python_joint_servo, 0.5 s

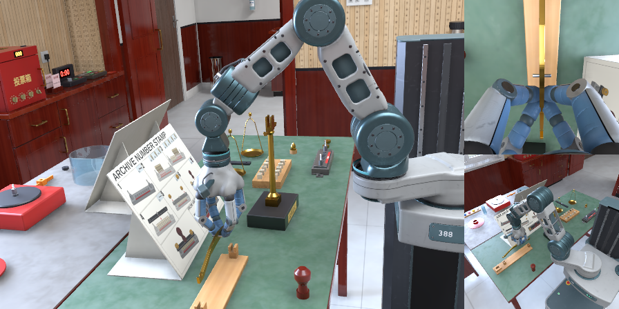R joints 63 18 20 118 0 42 55, 189 -488 886, 0 0 -100, -72 -69 0, 6, tips 0 -12 155, 13 0 156, 0 13 156, -12 0 156. Torso joints 590. Base. Camera 1159 -172 1413, -91 -26 -33, -25 96 -7
arm.servo_j([1.098, 0.317, 0.351, 2.052, 0.002, 0.737, 0.963])
arm.gripper.move(0.006)
arm.move_thumb(0.000, -0.012, 0.155)
arm.move_index(0.013, 0.000, 0.156)
arm.move_middle(0.000, 0.013, 0.156)
arm.move_ring(-0.012, 0.000, 0.156)
torso.move(0.590)
base.move(0.000, 0.000, 0.000)

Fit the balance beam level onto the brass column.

arm.servo_j([1.279, 0.326, 0.143, 2.042, -0.004, 0.957, 0.796])
arm.gripper.move(0.000)
arm.move_thumb(0.000, 0.014, 0.136)
arm.move_index(-0.025, 0.000, 0.124)
arm.move_middle(0.000, -0.025, 0.124)
arm.move_ring(0.025, 0.000, 0.124)
